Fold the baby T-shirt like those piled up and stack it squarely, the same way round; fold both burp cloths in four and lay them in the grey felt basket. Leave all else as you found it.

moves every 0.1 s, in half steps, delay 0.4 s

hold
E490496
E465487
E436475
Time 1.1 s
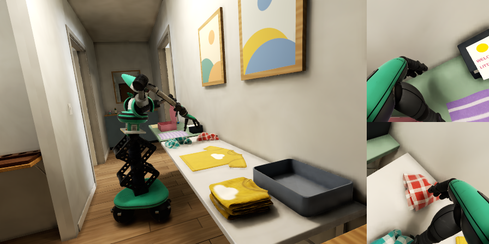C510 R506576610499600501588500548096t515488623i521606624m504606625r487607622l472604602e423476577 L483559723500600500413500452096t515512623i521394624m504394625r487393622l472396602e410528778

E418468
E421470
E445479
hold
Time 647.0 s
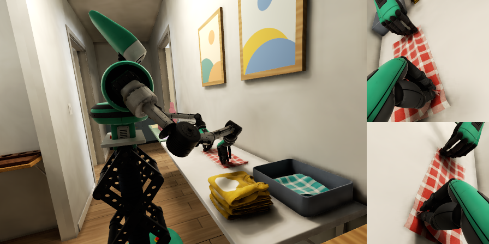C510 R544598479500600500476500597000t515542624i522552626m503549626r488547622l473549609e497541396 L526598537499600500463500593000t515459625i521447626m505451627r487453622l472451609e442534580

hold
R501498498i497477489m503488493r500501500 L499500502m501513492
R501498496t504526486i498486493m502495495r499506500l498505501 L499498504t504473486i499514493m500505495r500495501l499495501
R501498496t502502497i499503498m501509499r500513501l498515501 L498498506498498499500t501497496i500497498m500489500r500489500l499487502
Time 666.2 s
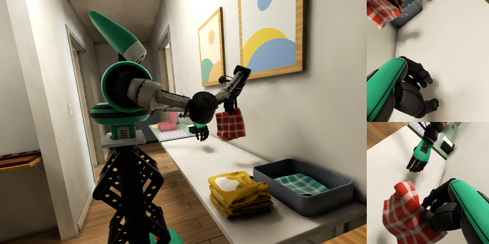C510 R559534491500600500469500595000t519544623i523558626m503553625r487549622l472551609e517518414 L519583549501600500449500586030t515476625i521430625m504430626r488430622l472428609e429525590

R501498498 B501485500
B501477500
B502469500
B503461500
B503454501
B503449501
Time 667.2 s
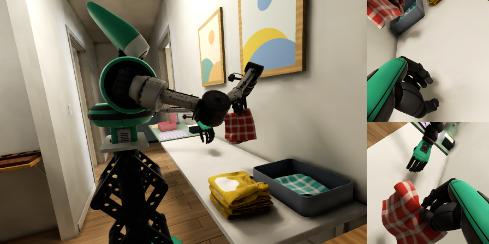C510 R568534471500600499469501595000t519544623i523558626m503553625r487549622l472551609e525518396 L528583529501600500448500586030t515476625i521430625m504430626r488430622l472428609e436525572

B504436501
B504437501
B504440500
B504443500
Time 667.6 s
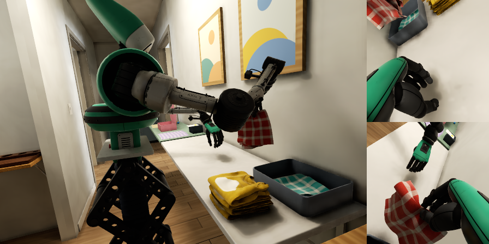C510 R578534446500600499469501595000t519544623i523558626m503553625r487549622l472551609e534518373 L537583504501600500448500586030t515476625i521430625m504430626r488430622l472428609e446525549

B503448500
B503454500
B503460500
B502467501
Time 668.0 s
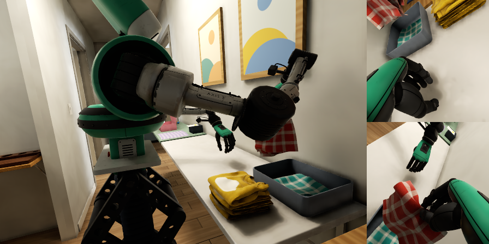C510 R588534421500600500469500595000t519544623i523558626m503553625r487549622l472551609e544518348 L548583479501600500448500586030t515476625i521430625m504430626r488430622l472428609e456525523

B501476501
B501484500
hold
hold
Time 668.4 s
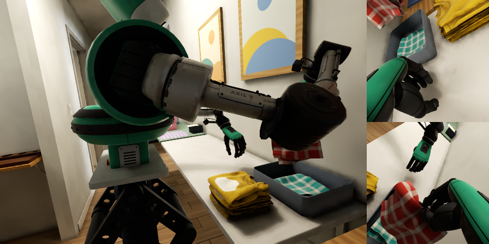C510 R595534403500600500469500595000t519544623i523558626m503553625r487549622l472551609e552518328 L555582461500600500448500586030t515476625i521430625m504430626r488430622l472428609e463525504

hold
hold
hold
hold
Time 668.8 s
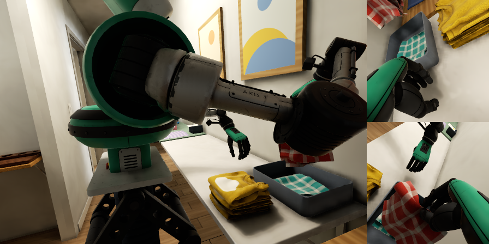C510 R597534397500600500469500595000t519544623i523558626m503553625r487549622l472551609e555518322 L557582456500600501448500586030t515476625i521430625m504430626r488430622l472428609e466525497

hold
hold
hold
hold
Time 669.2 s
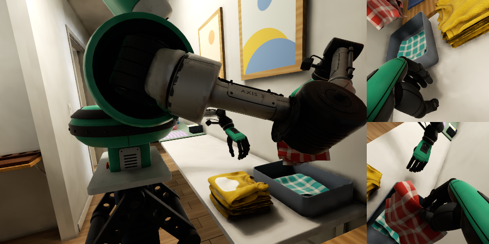C510 R597534398500600500469500595000t519544623i523558626m503553625r487549622l472551609e555518322 L557583456501600500448500586030t515476625i521430625m504430626r488430622l472428609e466525497

hold
hold
hold
hold
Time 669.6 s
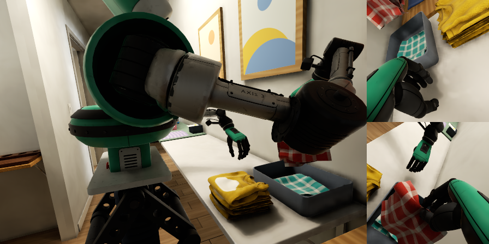C510 R597534398500600499469500595000t519544623i523558626m503553625r487549622l472551609e555518322 L557583456501600500448500586030t515476625i521430625m504430626r488430622l472428609e466525497

hold
hold
hold
hold
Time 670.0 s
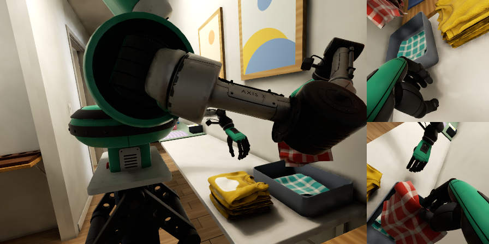C510 R597534398500600500469500595000t519544623i523558626m503553625r487549622l472551609e555518322 L557583456501600500448500586030t515476625i521430625m504430626r488430622l472428609e466525497

hold
hold
hold
hold
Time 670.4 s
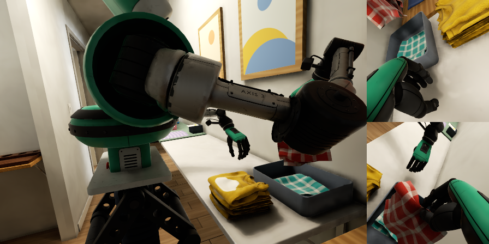C510 R597534398500600500469500595000t519544623i523558626m503553625r487549622l472551609e555518322 L557583456501600500448500586030t515476625i521430625m504430626r488430622l472428609e466525497

hold
hold
hold
hold
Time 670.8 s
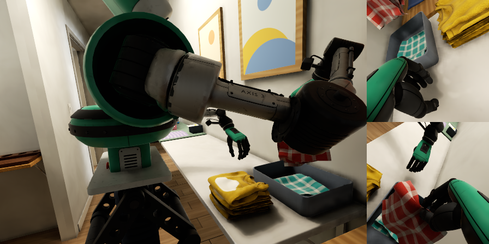C510 R597534398500600500469500595000t519544623i523558626m503553625r487549622l472551609e555518322 L557583456501600500448500586030t515476625i521430625m504430626r488430622l472428609e466525497

hold
hold
hold
hold
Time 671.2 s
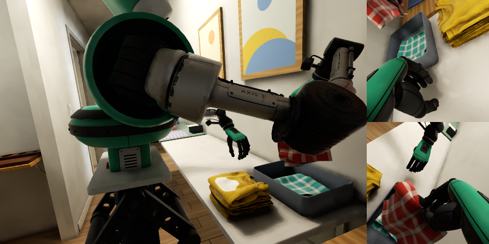C510 R597534398500600500469500595000t519544623i523558626m503553625r487549622l472551609e555518322 L557583456501600500448500586030t515476625i521430625m504430626r488430622l472428609e466525497

hold
hold
hold
R505500491
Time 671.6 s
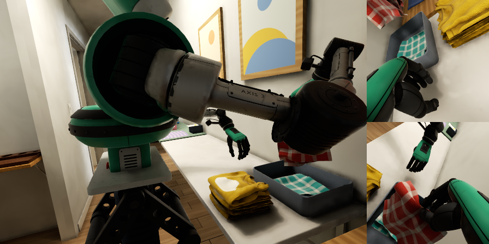C510 R597534398500600500469500595000t519544623i523558626m503553625r487549622l472551609e555518322 L557583456501600500448500586030t515476625i521430625m504430626r488430622l472428609e466525497

R513500481500498500500
R520498471
R527498465500498500500
R528500461500496500500
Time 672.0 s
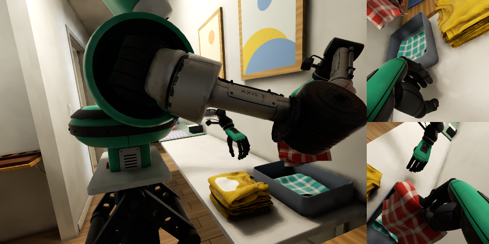C510 R597534398500600500468500595000t519544623i523558626m503553625r487549622l472551609e555518322 L557583456501600500448500586030t515476625i521430625m504430626r488430622l472428609e466525497

R526502460
R523504461500498500500
R523504463500496500500
R521502463
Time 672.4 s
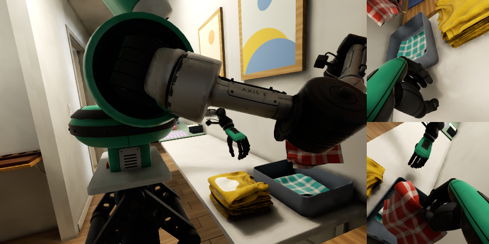C510 R602534391500600500467500594000t519544623i523558626m503553625r487549622l472551609e555516320 L557583456501600500448500586030t515476625i521430625m504430626r488430622l472428609e466525497

R521502463500498500500
R519506462500496500500
R517512461500496500500
R518518460500496500500
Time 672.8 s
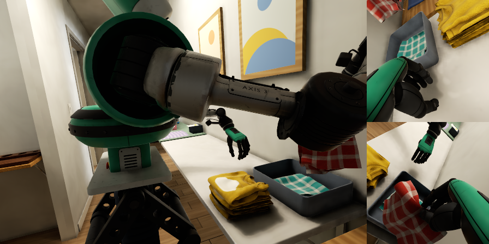C510 R607535383500600500464500593000t519544623i523558626m503553625r487549622l472551609e555515318 L557583456501600500448500586030t515476625i521430625m504430626r488430622l472428609e466525497

R516524459498496499500
R514530465498496499500
R511534474500496500500
R504536487
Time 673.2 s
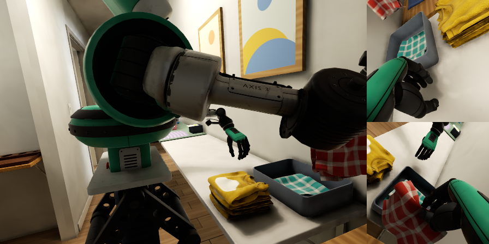C510 R611537375500600501462499593000t519544623i523558626m503553625r487549622l472551609e555514316 L557583456501600500448500586030t515476625i521430625m504430626r488430622l472428609e466525497

R501540496
R499546502
R498546506
R496542507
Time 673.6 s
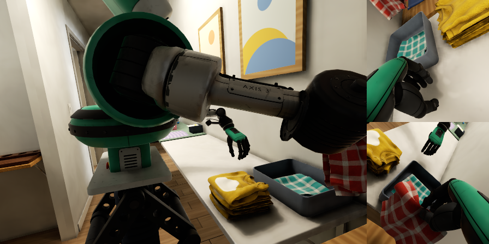C510 R614544368500600500460500592000t519544623i523558626m503553625r487549622l472551609e555514314 L557583456501600500448500586030t515476625i521430625m504430626r488430622l472428609e466525497

R496534511
R492526523
R489518534
R485514544
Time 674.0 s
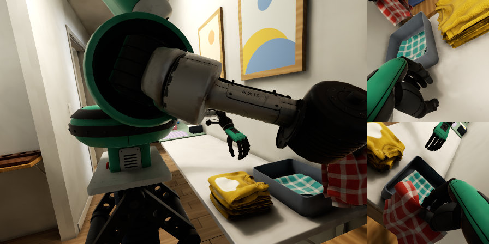C510 R614553368500600500460500591000t519544623i523558626m503553625r487549622l472551609e554518314 L557583456501600500448500586030t515476625i521430625m504430626r488430622l472428609e466525497

R484514547
R485516546
R484518541
R487518538e500504513
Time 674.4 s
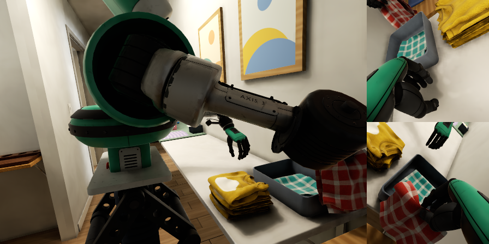C510 R612559374500600500460500592000t519544623i523558626m503553625r487549622l472551609e553521316 L557583456501600500448500586030t515476625i521430625m504430626r488430622l472428609e466525497

R487518538
R487520538
R488522536
R488524536
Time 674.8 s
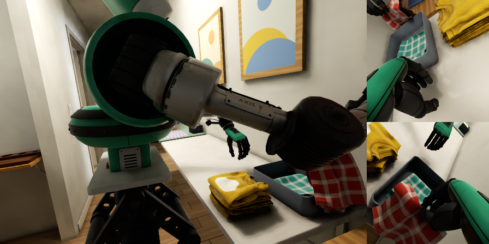C510 R609563384500600500460500592000t519544623i523558626m503553625r487549622l472551609e552524320 L557583456501600500448500586030t515476625i521430625m504430626r488430622l472428609e466525497

R487526534498500499500
R487528534497500497500
R489528532497500497500
R491524527496500499500
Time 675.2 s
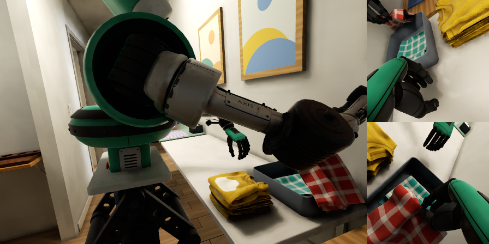C510 R606567392500600500460500592000t519544623i523558626m503552625r487549622l472551609e552525324 L557583456501600500448500586030t515476625i521430625m504430626r488430622l472428609e466525497

R494516517
R497506509499500497500
R499502502
hold
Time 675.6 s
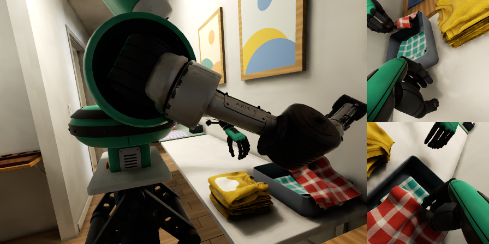C510 R604574399501600498460503591000t519544623i523558626m503552625r487549622l472551609e551527328 L557583456501600500448500586030t515476625i521430625m504430626r488430622l472428609e466525497

hold
hold
hold
hold
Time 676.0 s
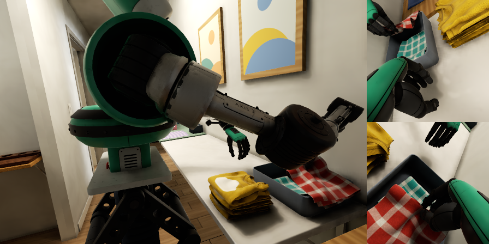C510 R603575401502600496460504591000t519544623i523558626m503552624r487549622l472551609e551527330 L557583456501600500448500586030t515476625i521430625m504430626r488430622l472428609e466525497

hold
R499502504
R499506510
R499508516498500499500
R497510522496500499500
R494514523494500498500
R494514523494500498500
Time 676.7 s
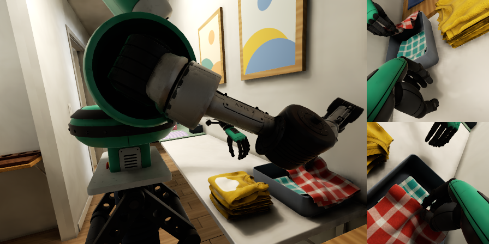C510 R603576401502600496460504592000t519544623i523558626m503552624r487549622l472551609e551527330 L557583456501600500448500586030t515476625i521430625m504430626r488430622l472428609e466525497

R495512522496500499500
R495512522496500499500
R495512522495500496500
R494512523493500496500
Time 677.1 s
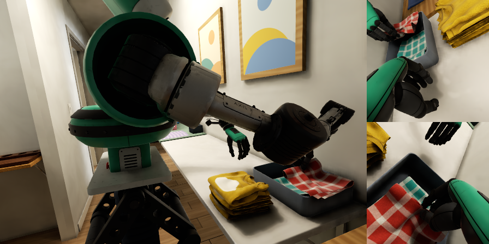C510 R603579406503600493460507591000t519544623i523558626m503552624r487549622l472551609e551527335 L557583456501600500448500586030t515476625i521430625m504430626r488430622l472428609e466525497

R492510523493500496500
R492510525492500497500
R492512523494500498500
R492512523495500496500
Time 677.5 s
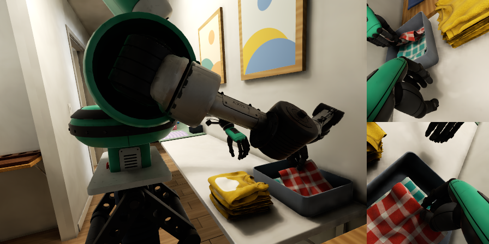C510 R602582410504599490460511591000t519544623i523558626m503552624r487549622l472551609e550526340 L557583456501600500448500586030t515476625i521430625m504430626r488430622l472428609e466525497

R493512521495500496500
R493512521495500496500
R493514521494500498500
R493516521494500498500
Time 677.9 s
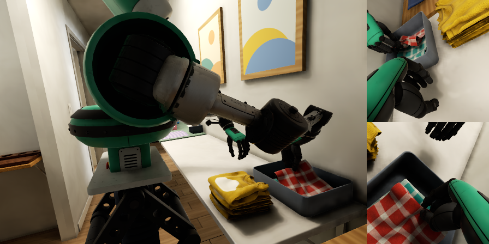C510 R600584415506599484460517590000t519544623i523558626m503552624r487549622l472551609e550525346 L557583456501600500448500586030t515476625i521430625m504430626r488430622l472428609e466525497

R493516521
R496516520497500497500
R496514513
R497510509
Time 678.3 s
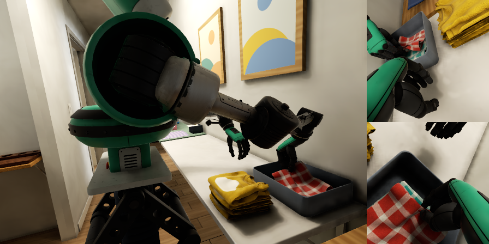C510 R598587420508598480461521589000t519544623i523558626m503552624r487549622l472551609e549524351 L557583456501600500448500586030t515476625i521430625m504430626r488430622l472428609e466525497

R498504506498500499500
R499500502
hold
hold
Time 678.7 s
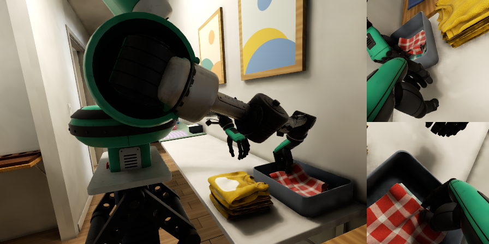C510 R597591423509597478461524589000t519544623i523558626m503552624r487549622l472551609e547522358 L557583456501600500448500586030t515476625i521430625m504430626r488430622l472428609e466525497

hold
hold
R500502500504500501500t500521489i497483493m501497497r500504500l500504500
R500504500506500502500t497500498i498497497m501507500r500508500l499509500e505498491
R500506500508500503500t496485502i498507499m501513501r500518501l500516500e506498489
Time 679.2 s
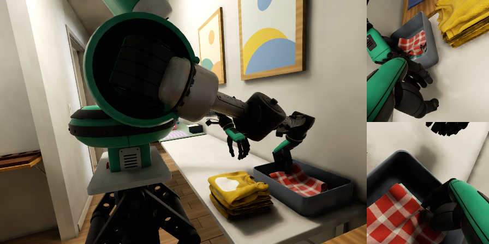C510 R597591424510597477461525589000t519544623i523558626m503552624r487549622l472551609e546521359 L557583456501600500448500586030t515476625i521430625m504430626r488430622l472428609e466525497

R503506499511500504500t496482502i499508499m501513501r500514500l500512500e504502489
R501504498513498504500t498482502i499509500m500510501l501508500
R500502500513498504500t499493500i500503500m500503500l501503500
R498500499515500507500t500499500
R498500499515500507500m500499500l500501500
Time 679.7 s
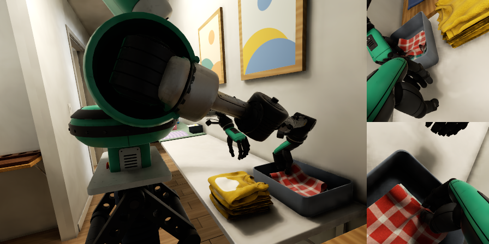C510 R597592424508598481461521590003t517541622i522559625m504559624r487558622l472560609e547521358 L557583456501600500448500586030t515476625i521430625m504430626r488430622l472428609e466525497

R500498500516500508500t501502500i500501500r500498500l500499500
R500496500516500508500t501507499i500498500m500499500r500496500l500496500
R500496500513500506500t501512497i500495499m500498499
R500498500511500506500t500499500i500499500m499500500r500502500l500502500
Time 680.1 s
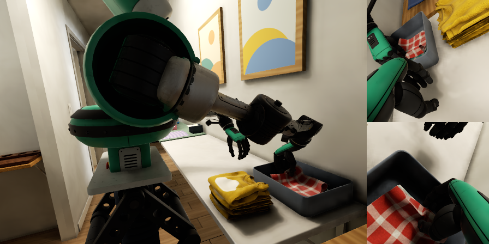C510 R597593424505600491459510591026t515526624i521567625m504567625r487567622l473568609e547523355 L557583456501600500448500586030t515476625i521430625m504430626r488430622l472428609e466525497

R500498500m500501500
Ri500503501m500501501
hold
hold
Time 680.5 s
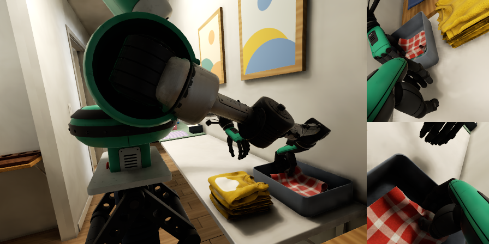C510 R597592425499600502459498591017t516533623i521565625m504566625r487564622l473565609e548524354 L557583456501600500448500586030t515476625i521430625m504430626r488430622l472428609e466525497

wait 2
R498488499
R498474499
R499460497
R498450499
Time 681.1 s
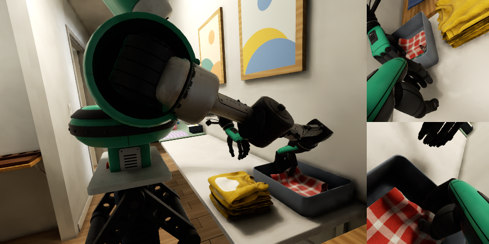C510 R597592425498600505459495591023t515528624i521567625m504567626r487567622l473569609e548524354 L557583456501600500448500586030t515476625i521430625m504430626r488430622l472428609e466525497

R497446497498502499500
R497448491498504499500
R494450481498508499500
R490450473498510499500e510504444
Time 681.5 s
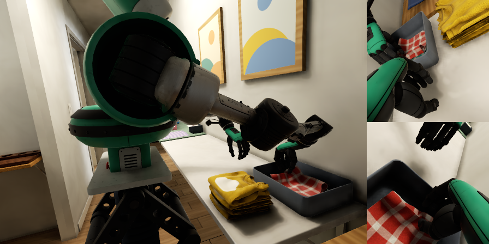C510 R597587425498600505459495591023t515528624i521567625m504567626r487567622l473569609e548525350 L557583456501600500448500586030t515476625i521430625m504430626r488430622l472428609e466525497

R490454467497510501500
R491460463497510501500
R489466463497510501500
R491470463498508499500
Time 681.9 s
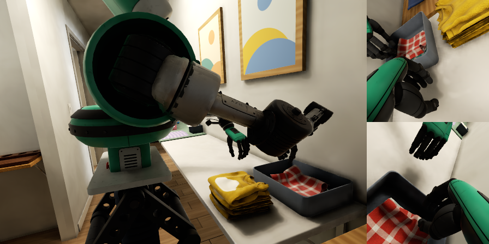C510 R596576423499600504462496593023t515528624i521567625m504567626r487567622l473569609e550526342 L557583456501600500448500586030t515476625i521430625m504430626r488430622l472428609e466525497

R492474460498508499500
R494474456499508502500
R494476454499508502500
R493478451498508499500
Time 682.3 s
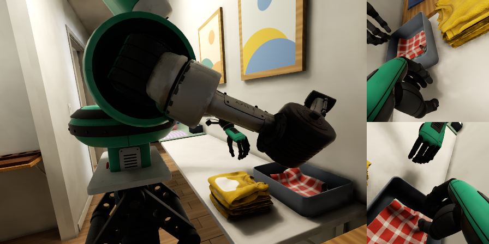C510 R594566415500600502470498595023t515528624i521567625m504567626r487567622l473569609e551527329 L557583456501600500448500586030t515476625i521430625m504430626r488430622l472428609e466525497

R494480449498508499500
R495482446499508502500
R494488441499508502500
R496490442499508502500
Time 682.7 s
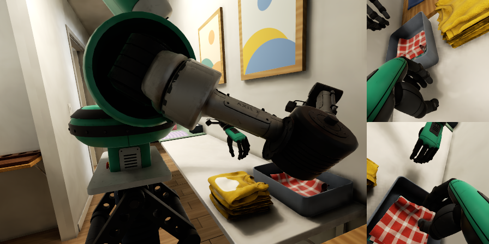C510 R593561406500600501476499597023t515528624i521567625m504567626r487567622l473569609e550527319 L557583456501600500448500586030t515476625i521430625m504430626r488430622l472428609e466525497

R497494453499506502500
R497496465500504500500
R498500480
hold
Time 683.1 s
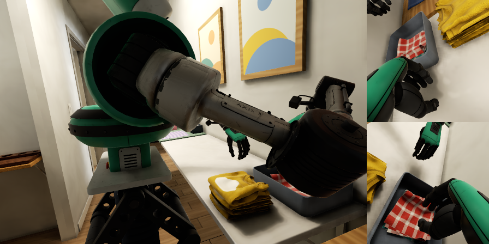C510 R592557394500600500482500598023t515528624i521567625m504567626r487567622l473569609e547527308 L557583456501600500448500586030t515476625i521430625m504430626r488430622l472428609e466525497

hold
hold
hold
hold
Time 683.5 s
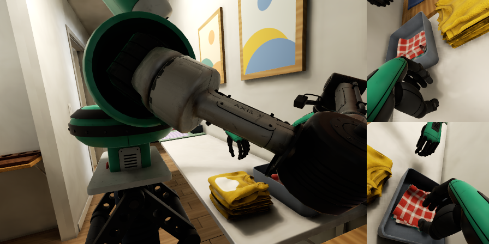C510 R591556386500600501485500599023t515528624i521567625m504567626r487567622l473569609e545527301 L557583456501600500448500586030t515476625i521430625m504430626r488430622l472428609e466525497

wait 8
R497502509498498499500
R496508520498496499500
R492514529498494499500
R492518537498492499500
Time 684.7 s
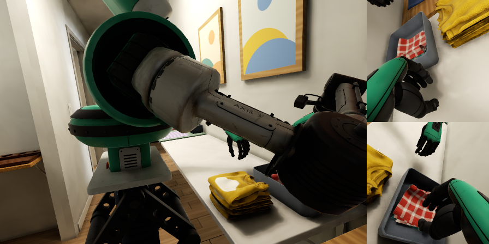C510 R591557386500600500485500599023t515528624i521567625m504567626r487567622l473569609e545527301 L557583456501600500448500586030t515476625i521430625m504430626r488430622l472428609e466525497

R491522539496490499500
R490524537496490499500
R491526535498492499500
R491526533498494499500
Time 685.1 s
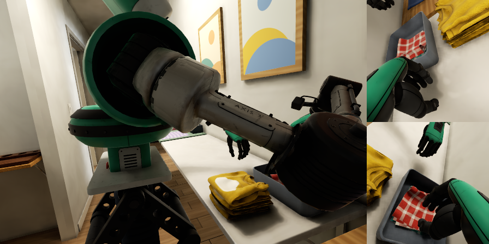C510 R590558389500600499482501598023t515528624i521567625m504567626r487567622l473569609e546528304 L557583456501600500448500586030t515476625i521430625m504430626r488430622l472428609e466525497

R492528531498494499500e506502525
R492530531498494499500
R491530528498496499500
R491532527496496499500
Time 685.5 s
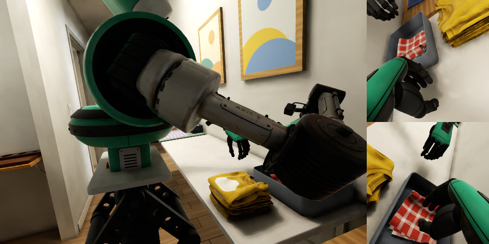C510 R588564398501600497476503597023t515528624i521567625m504567626r487567622l473569609e547529311 L557583456501600500448500586030t515476625i521430625m504430626r488430622l472428609e466525497

R492534525
R493536521499498497500
R491538520497498497500
R494538519
